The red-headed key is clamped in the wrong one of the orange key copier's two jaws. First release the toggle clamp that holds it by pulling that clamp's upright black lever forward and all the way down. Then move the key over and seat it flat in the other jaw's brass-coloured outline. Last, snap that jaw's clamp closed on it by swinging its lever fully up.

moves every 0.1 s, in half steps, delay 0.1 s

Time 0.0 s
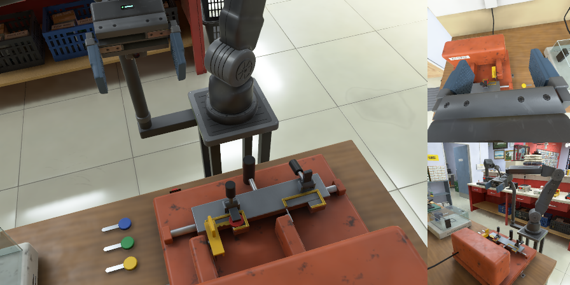C550 R469576346523532408404494473094

hold
R504506502501496512500
R512518503502488532500
R521528504500480552500
R527538505502472568500
R529542507503466576500
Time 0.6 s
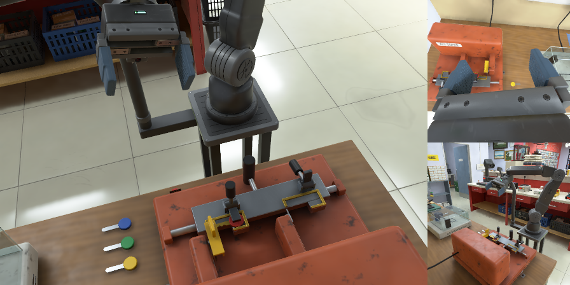C550 R473581347523541412416463461094

R529544507503462578500
R529542507503458576500
R529542507505456574500
R529544505505454572500
R527544505504450570460
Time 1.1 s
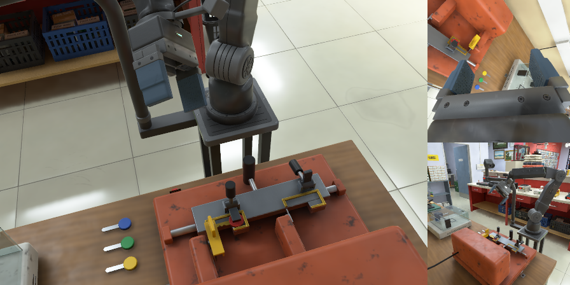C550 R481593349521558421478425438094

R527544505506448568460
R527544505506446566460
R527544505506442564500
R525544503507440562500
R522546501507438558460
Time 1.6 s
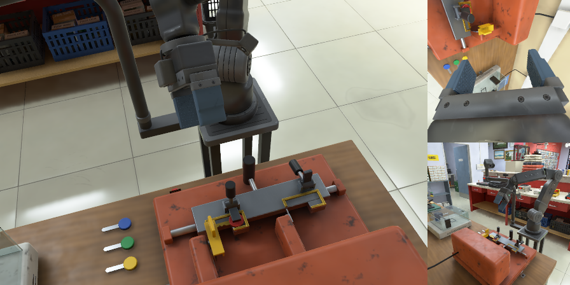C550 R487603350518572433547434442083

R522548499509436555466
R520546500508434553500
R518548498508432551500
R516548496510430547500
R513548494511428545500
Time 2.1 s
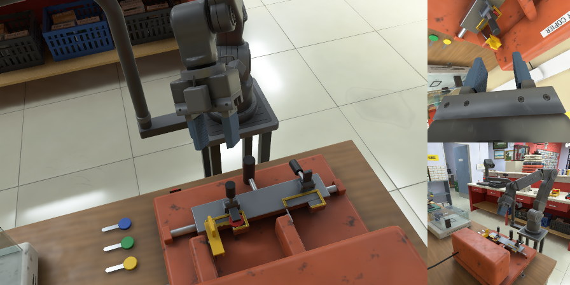C550 R493617349514586451597479490044

R511544493510436537500
R507538493507450527500
R505530493504468518500
R503522494
R502512496
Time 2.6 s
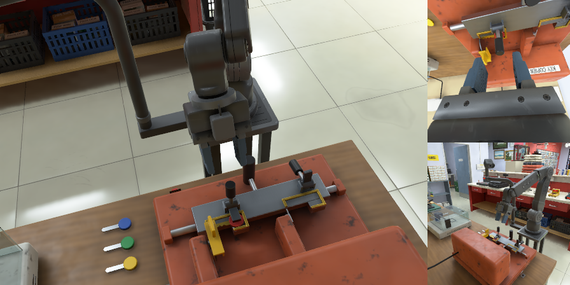C550 R495626348511591461596500528044

R500504498
hold
R500500500
R500500500500500500490
R503516494
R506542481
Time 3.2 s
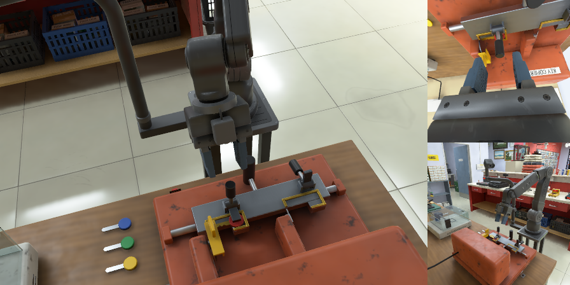C550 R495628347511591461596500528043

R508552479500502500500
R506542483
R505524491
R502510496
hold
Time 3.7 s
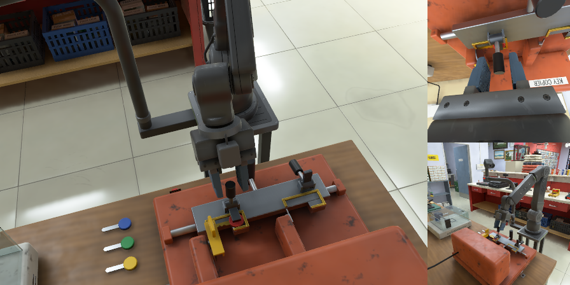C550 R496637343511591461596500527034

R500500500500500500466
hold
hold
hold
hold
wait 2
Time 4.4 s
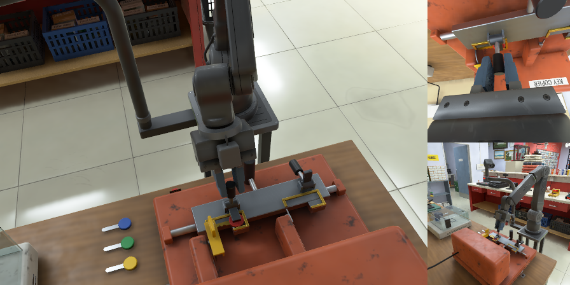C550 R496637343511591461596500527018

hold
hold
R499500506
R496500517502500500500
R492506531506500501500
R488512548510500503500
